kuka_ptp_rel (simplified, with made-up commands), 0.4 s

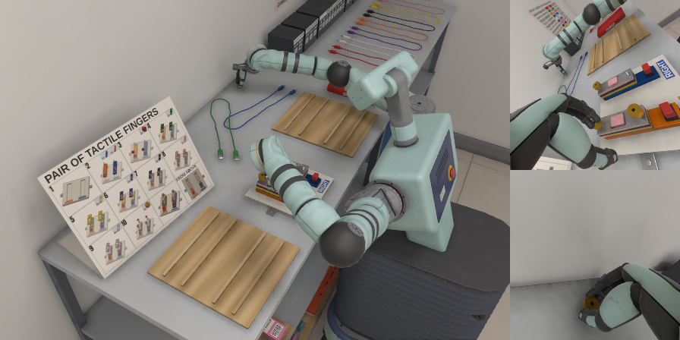R joints 111 42 -68 44 80 -91 111, 825 -236 866, 21 15 -97, 64 -77 2, 15, tips 13 26 104, 18 53 105, 4 54 105. L joints 67 125 -23 125 163 -68 -11, 430 263 957, 0 0 -100, -50 87 0, 42, tips 13 -12 105, 18 -66 105, 4 -67 105. Torso joints 70. Base. Camera 18 1099 1847, 35 -65 -68, -87 -49 1

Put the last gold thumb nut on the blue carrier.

R: PTP_REL {A1 1.08, A2 -0.38, A3 0.54, A4 -1.28, A5 0.43, A6 -0.86, A7 -0.87}
R: GRIP(0.1)
R: SET_index({index_x -0.3, index_y -1.7, index_z -0.5})
R: SET_middle({middle_x -0.1, middle_y -1.6, middle_z -0.8})
